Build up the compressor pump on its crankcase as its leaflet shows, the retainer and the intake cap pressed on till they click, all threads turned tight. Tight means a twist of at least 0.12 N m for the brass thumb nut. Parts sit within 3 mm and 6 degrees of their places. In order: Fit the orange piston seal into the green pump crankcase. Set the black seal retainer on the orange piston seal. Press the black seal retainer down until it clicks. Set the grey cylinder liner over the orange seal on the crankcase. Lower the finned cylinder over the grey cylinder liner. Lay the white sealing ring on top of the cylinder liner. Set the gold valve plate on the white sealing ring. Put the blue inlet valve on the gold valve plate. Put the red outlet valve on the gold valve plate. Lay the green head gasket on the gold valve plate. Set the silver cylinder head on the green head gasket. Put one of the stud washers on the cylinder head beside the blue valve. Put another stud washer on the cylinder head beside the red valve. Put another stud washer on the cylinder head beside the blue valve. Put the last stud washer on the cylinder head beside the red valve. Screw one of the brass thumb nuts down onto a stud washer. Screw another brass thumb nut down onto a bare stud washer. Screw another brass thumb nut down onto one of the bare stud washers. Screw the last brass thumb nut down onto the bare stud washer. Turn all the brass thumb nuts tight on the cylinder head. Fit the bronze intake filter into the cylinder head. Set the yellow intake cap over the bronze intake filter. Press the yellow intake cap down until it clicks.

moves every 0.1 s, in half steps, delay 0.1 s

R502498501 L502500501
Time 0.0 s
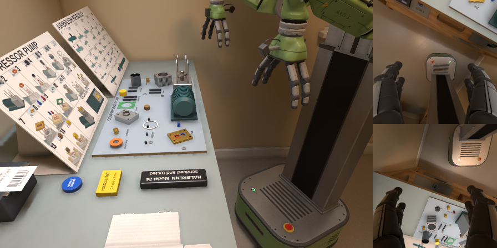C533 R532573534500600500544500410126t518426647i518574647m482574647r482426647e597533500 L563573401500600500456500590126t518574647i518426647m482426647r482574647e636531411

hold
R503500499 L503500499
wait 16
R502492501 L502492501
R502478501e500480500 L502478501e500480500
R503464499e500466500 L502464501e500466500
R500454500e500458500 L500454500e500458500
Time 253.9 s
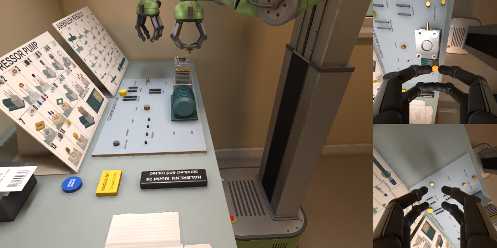C533 R461567523500600500589500455026t518479647i518521647m482521647r482479647e536522517 L502562457501599488599500510010t518513631i518487631m482495630r482506630e561522421

hold
hold
hold
hold
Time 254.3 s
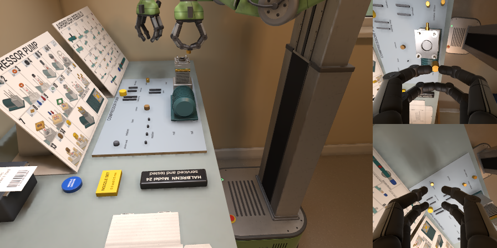C533 R461567523500600500589500455026t518479647i518521647m482521647r482479647e536522517 L502562457501599488599500510010t518513631i518487631m482495630r482506630e561522421

L501510503
L500522504e499512502
L501528503e500512500
L502528501
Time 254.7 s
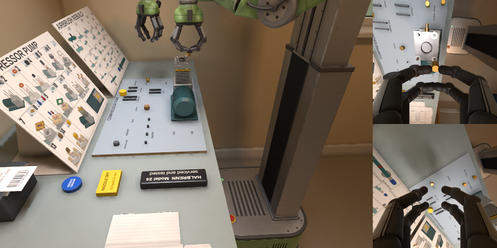C533 R461567523500600500589500455026t518479647i518521647m482521647r482479647e536522517 L502565458501599487599500510010t518513631i518487631m482495630r482506630e561524422

L503524499
L503518499
Lt500494496i500508496m500507496
hold
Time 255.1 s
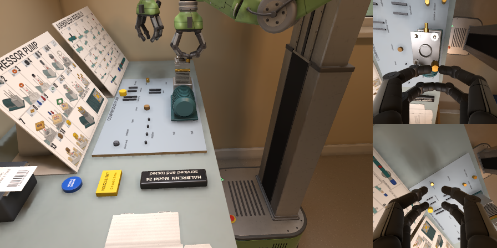C533 R461567523500600500589500455026t518479647i518521647m482521647r482479647e536522517 L502569458501599488599500510010t518513631i518487631m482495630r482506630e561526421

L503502499
hold
L503502499500508500500
L496502500500546500500
L491502501500588500500
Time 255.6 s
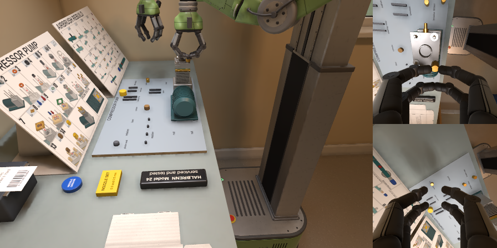C533 R461567523500600500589500455026t518479647i518521647m482521647r482479647e536522517 L501569458500599488600500498010t518513631i518487631m482495630r482506630e562526421

L488502504500612500500
L489502506500616500500e512492492
L492502510500618500500e512490492
L493502512499618502500
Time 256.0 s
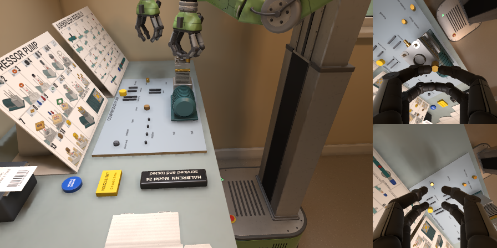C533 R461567523500600500589500455026t518479647i518521647m482521647r482479647e536521517 L498569460491599492568500426010t518513630i518487631m482495630r482506630e564525420

L496502514499618502500
L500502515500616500500
L502502516498616499500
L506502516500618500500
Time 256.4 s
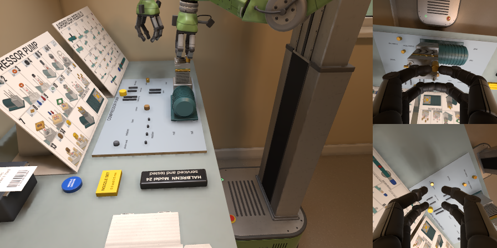C533 R461567523500600500589500455026t518479647i518521647m482521647r482479647e536521517 L497569463488599501491500400010t518513630i518487631m482495630r482506630e566524418

L509502515499618502500
L512502514500616500500
L515502511500616500500e498500499
L518502510500618500500e497506503
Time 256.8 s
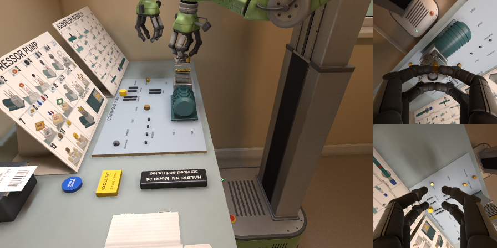C533 R461567523500600500589500455026t518479647i518521647m482521647r482479647e536521517 L499569466493599510420500440010t518513630i518487631m482495630r482506630e566522418

L519502506500618500500e495502502
L519502501500616500500e494498504
L520502500500616500500e491500505
L519502495500616500500e491498505
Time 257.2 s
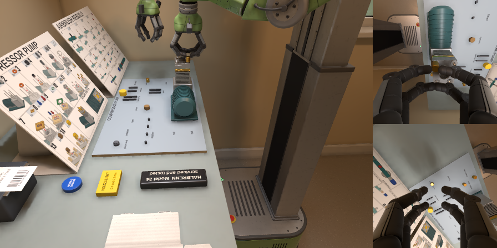C533 R461567523500600500589500455026t518479647i518521647m482521647r482479647e536522517 L502569467502599511402500519010t518513630i518487631m482495630r482506630e565522419

L518502492501618498500e491494507
Re500500500 L515502489501616498500e491492507
L514502486500616500500e491496507
Re498504499 L511502485500616500500e491496505
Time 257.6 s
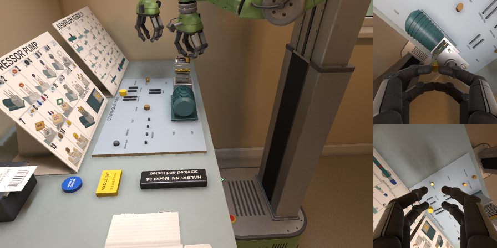C533 R461567523500600500589500455026t518479647i518521647m482521647r482479647e536521517 L505569465510599506448500585010t518513630i518487631m482495630r482506630e563521420

Re498504499 L507502483500618500500e491494505
Re498504499 L505502483500618500500e493494506
L501502483498618499500
L498502484498616499500e496492505
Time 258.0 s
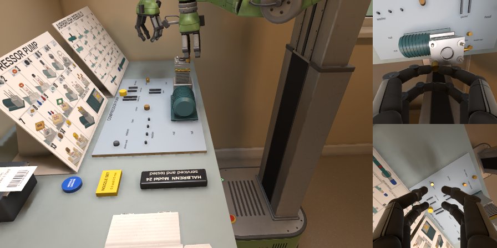C533 R461567523500600500589500455026t518479647i518521647m482521647r482479647e536522517 L506570461511599497528500596010t518513630i518487631m482495630r482506630e562519421

L495502485500616500500e498500504
Re500504500 L492502488501608498500e502496501
L495502491498572499500
hold
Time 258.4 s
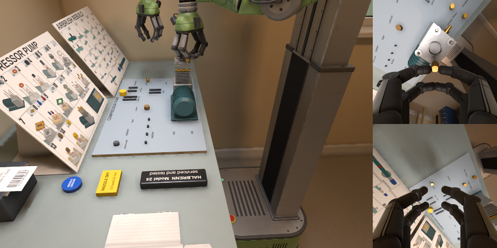C533 R461567523500600500589500455026t518479647i518521647m482521647r482479647e535523517 L504570459506599490584500554010t518513630i518487631m482495630r482506630e562518421

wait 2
L503500499t500497499i500505498m500504498r500496498
L503498499t500499500i500501500m500501500r500499500
L503496499500496500500t500501500i500499500m500499500r500501500
L504496500500486500500t500502500i500498500m500498500r500502500
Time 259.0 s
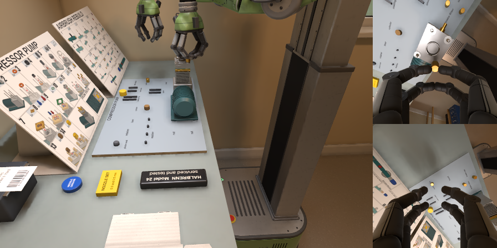C533 R461567523500600500589500455026t518479647i518521647m482521647r482479647e535523517 L504569459506599490585500553010t518513631i518487631m482494631r482507631e562518421

L508496506500446500500t500503500i500497500m500498500r500502500
Re502490501 L511498509500404500500m500492500r500507500
L510498513500380500500t500501500i500499500
L507500514500376500500i500501500e498522499
